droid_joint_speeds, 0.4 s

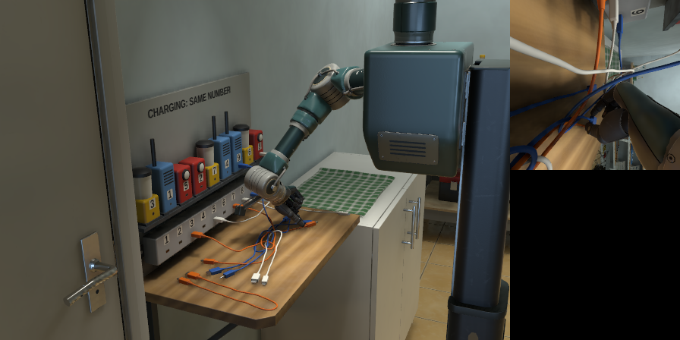R joints 78 39 -127 91 -119 97 -68, 412 -327 17, -55 -33 -77, 51 -86 0, 5, tips 15 32 125, 16 61 125, 6 44 74, -10 40 66, -21 39 60. Torso joints 821. Base. Camera -146 1043 625, 43 -85 -29, -90 -44 -3

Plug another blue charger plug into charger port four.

[0.00, -0.01, 0.00, -0.01, 0.00, 0.00, 0.00, 0.98, -0.002, 0.010, 0.000, 0.000, -0.009, 0.000, 0.000, 0.000, 0.000, 0.000, 0.000, 0.000, 0.000, 0.000, 0.000, 0.000, 0.000, 0.000, 0.000]
